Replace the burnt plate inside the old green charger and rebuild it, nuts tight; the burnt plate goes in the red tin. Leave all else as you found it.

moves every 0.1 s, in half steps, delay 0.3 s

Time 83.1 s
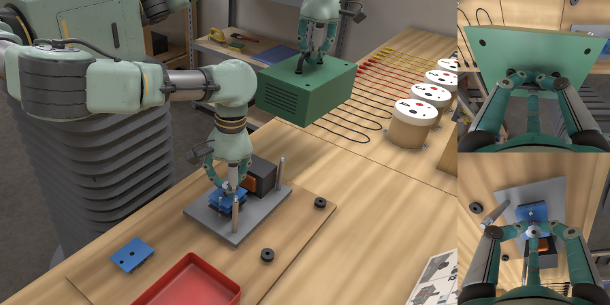C537 R503632399500600500463500593021t500482646i515511646m484509646e443555366 L552584459500600500484500401000t500504646i505495646m495496647e532537526

R497496499500360500500
R497496499500358500500
R497496499500358500500
R497496499500358500500
R497496499500358500500i484485489
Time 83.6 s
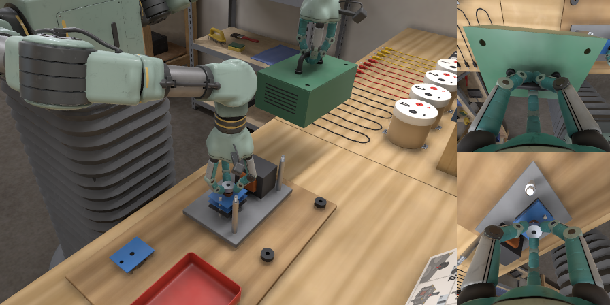C537 R503632399500600500401500515021t500482646i515511646m484509646e443552367 L552584459500600500484500401000t500504646i505495646m495496647e532537526

R497496499500360500500
R497496499500360500500
R497496499500360500500
R497496499500358500500
R497496499500358500500
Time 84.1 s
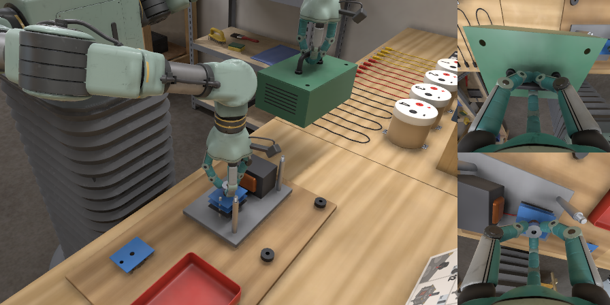C537 R503632399500600500437499422021t500482646i515511646m484509646e444550368 L552584459500600500484500401000t500504646i505495646m495496647e532537526

R498496501500358500500
R498496501500358500500i485485490
R498496501500358500500
R498496501500358500500
R498496501500358500500
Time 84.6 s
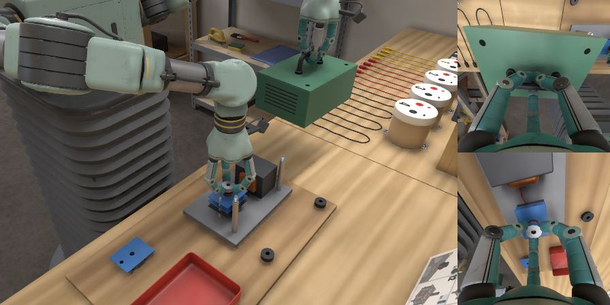C537 R503632399500600499536499407021t500482646i515510646m484509646e444548368 L552584459500600500484500401000t500504646i505495646m495496647e532537526

R496496502500366500500
R496496502500406500500
R496496502500450500500
Rt500513494i487487491m516491491
Rt500515493i485486490m518490489
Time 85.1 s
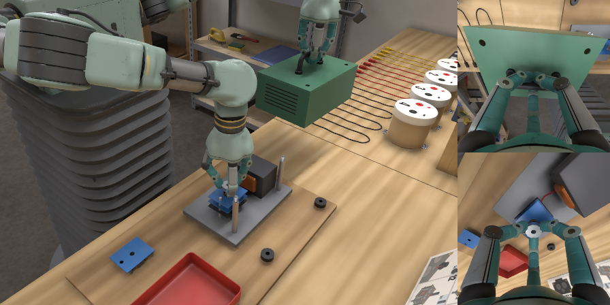C537 R503632398500600500598500482021t500481646i516510646m485509646e444547369 L552584459500600500484500401000t500504646i505495646m495496647e532537526

Ri484485489
Rt500512495i488489493m514492492
R496496502500498500500t500504499i496496498m505497498
R496496502500502500500t500499500i501500500m499500500
R496496502500534500500t500498500i502501500m498501500
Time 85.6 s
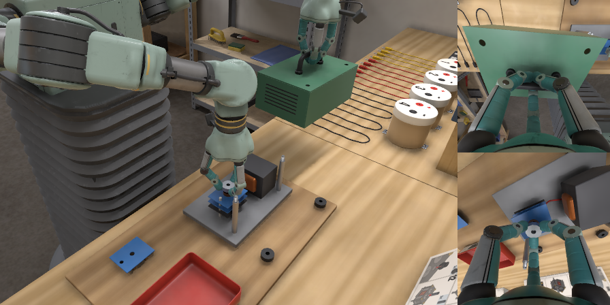C537 R503632398500600500600500495021t500481646i516510646m485509646e444547369 L552584459500600500484500401000t500504646i505495646m495496647e532537526

R496496500500574500500t500497500i503501500m498502500
R496498500500610500500t500496500i504502500m497502500
R496498500500628500500t500496499i504502500m496502499
R497498499499638498500t500497500m497502500
R497496499499640498500
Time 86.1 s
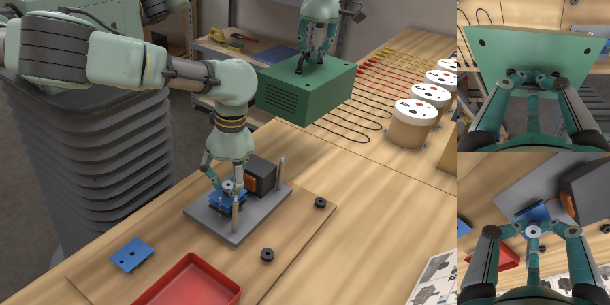C537 R503632399500600500596500471027t500478647i518511646m481511647e444547369 L552584459500600500484500401000t500504646i505495646m495496647e532537526

R497496499499642498500
R496498500502640499500m499500500
R496498500502642499500i501500500
R496498500500642500500
R496498500500642500500
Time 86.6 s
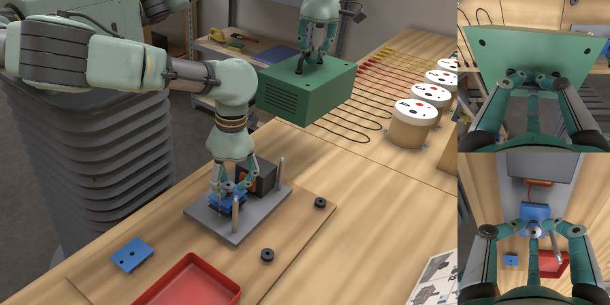C537 R503632399500600499526500403035t500474647i522513646m478513646e444549368 L552584459500600500484500401000t500504646i505495646m495496647e532537526

R497498499499640498500
R497498499499640498500
R497496499499640498500
R496496500500642500500
R496496500500642500500
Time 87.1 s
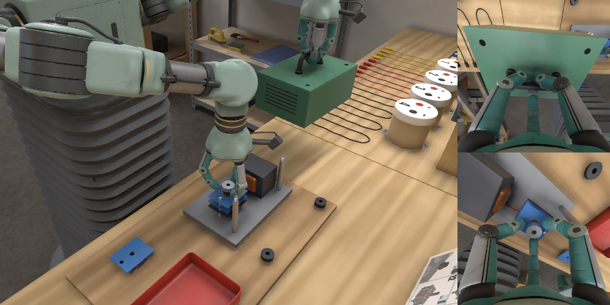C537 R503632399500600500430500429036t500474647i523513646m478513646e443551367 L552584459500600500484500401000t500504646i505495646m495496647e532537526

R496498500500642500500
R496498500500640500500
R497498499500640500500
R496498500500640500500
R498496501499640498500
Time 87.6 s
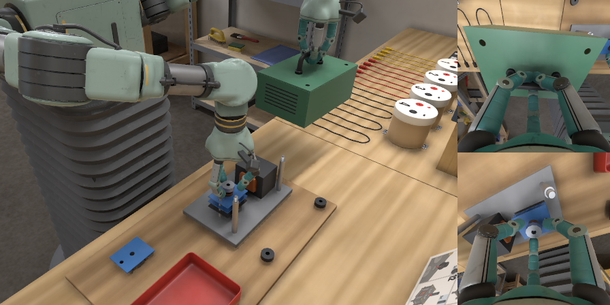C537 R503632399500600500403500525036t500474647i523513646m478513646e443553366 L552584459500600500484500401000t500504646i505495646m495496647e532537526

R496498502499642498500
R496498500500642500500
R496498500500642500500
R497496499500640500500
R497496499499640498500t500505500i497499500m503498500
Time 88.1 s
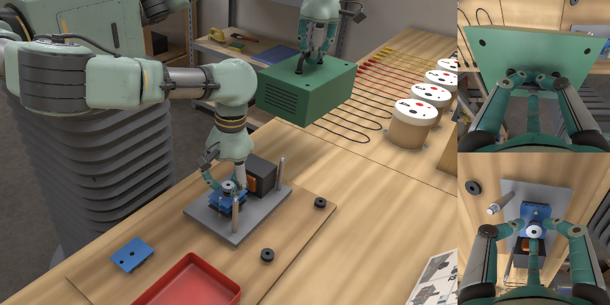C537 R503632399500600500473501596036t500474647i523513646m478513646e443556365 L552584459500600500484500401000t500504646i505495646m495496647e532537526

R497496499499640498500i496498500m504498500
R496498500502634499500t500506499
R496498500502598499500t500505500i496498500m504498500
R496498500500548500500t500505500i496498500m504498500
R496498502500482500500t500499500m504498500
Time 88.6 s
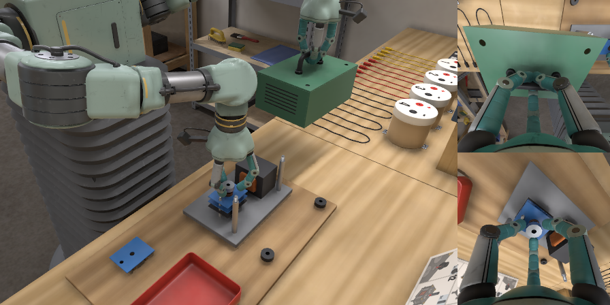C537 R503632399500600499569500572029t500478647i520511646m480511646e442560364 L552584459500600500484500401000t500504646i505495646m495496647e532537526

R496498502500430500500i501500500m504498500
R498498501500390500500t500507497i493496497m507496497
R498498501500370500500t500513495i487492493m514493493
R496496500500362500500m513494493
R496496500500360500500t500513495i487491493m514493492
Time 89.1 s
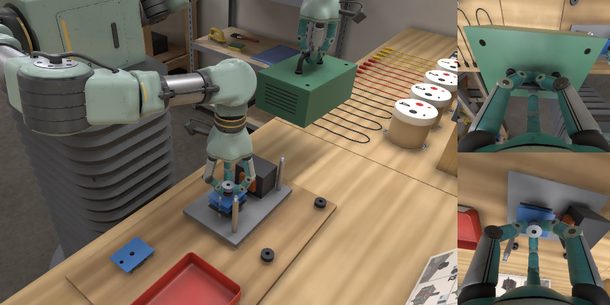C537 R503632399500600500575500566025t500479647i518511647m482509647e442560364 L552584459500600500484500401000t500504646i505495646m495496647e532537526

R496496500500360500500t500514494i485489492m516491491
R496496500500358500500t500515493i484488490m518490489
R496496500500358500500t500517492i482486489m520489488
R496496500500358500500
R497496499500360500500
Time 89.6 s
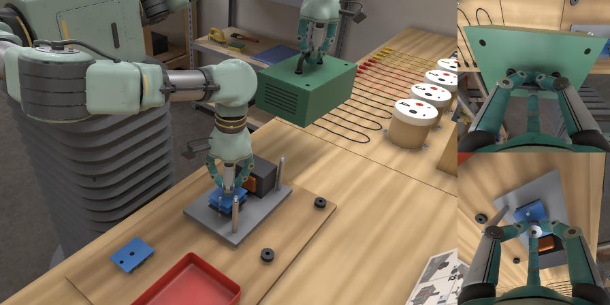C537 R503632399500600500483500599021t500482646i516511646m484509646e443556365 L552584459500600500484500401000t500504646i505495646m495496647e532537526

R497496499500360500500
R497496499500360500500
R497496499500358500500
R497496499500358500500
R497496499500358500500
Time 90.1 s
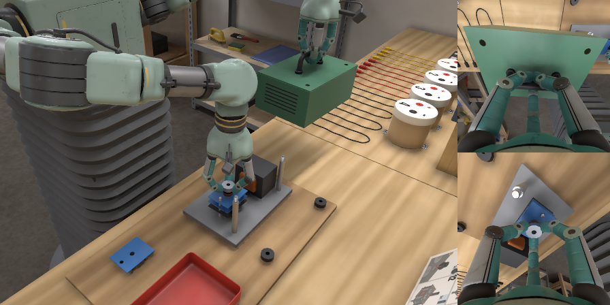C537 R503632399500600500411500545021t500482646i515511646m484509646e443553366 L552584459500600500484500401000t500504646i505495646m495496647e532537526

R497496499500360500500
R497496499500360500500
R497496499500358500500
R497496499500358500500
R497496499500358500500
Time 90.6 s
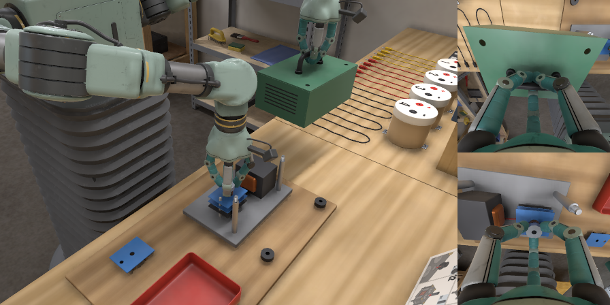C537 R503632399500600499422500437021t500483646i515511646m484509646e444550368 L552584459500600500484500401000t500504646i505495646m495496647e532537526

R497496499500360500500
R497496499500360500500
R497496499500358500500
R497496499500358500500t500517491i484485489
R497496499500358500500
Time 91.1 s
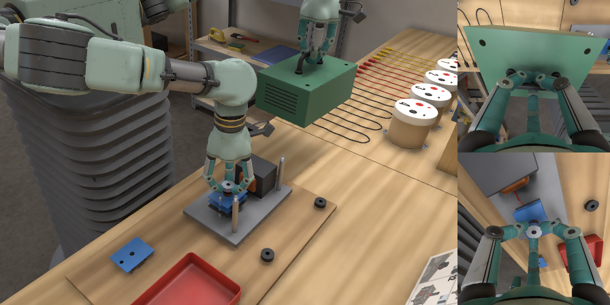C537 R503632399500600500515500401021t500482646i515511646m484509646e444548368 L552584459500600500484500401000t500504646i505495646m495496647e532537526

R498496501500360500500
R498496501500366500500
R498496501500404500500
hold
Ri483486489m518489489
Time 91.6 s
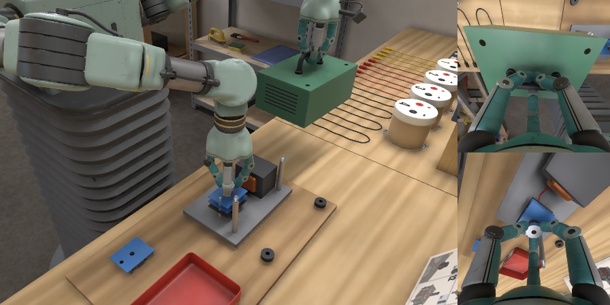C537 R503632399500600500589500454021t500482646i516510646m484509646e444547369 L552584459500600500484500401000t500504646i505495646m495496647e532537526

hold
hold
R498496501500498500500t500514493i487489492m514492492
R496496502500502500500t500505498i495496498m505497498
R496496502500534500500t500499500i501500500m499500500
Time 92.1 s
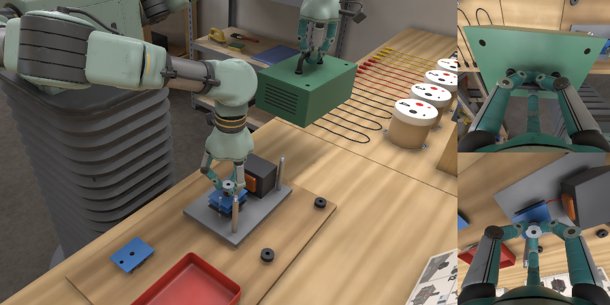C537 R503632399500600500600500494021t500482646i516510646m484509646e444547369 L552584459500600500484500401000t500504646i505495646m495496647e532537526

R496496500499572498500t500498500i502501500m498501500
R496496500499610498500t500497500i503502500m498502500
R496498500499628498500t500497500i504503500m497502500
R496498500502638499500t500495499i504502500m496503499
R497498499502640499500
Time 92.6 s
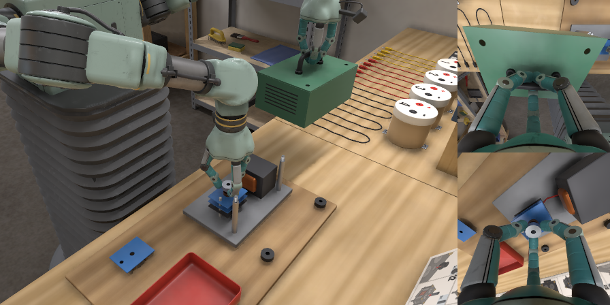C537 R503632399500600499593500462026t500479647i518511646m481510647e444547369 L552584459500600500484500401000t500504646i505495646m495496647e532537526

R497498499502642499500t500498500i502500500m498501500
R497498499500642500500
R496498500500642500500
R496496500500640500500
R496496500500640500500
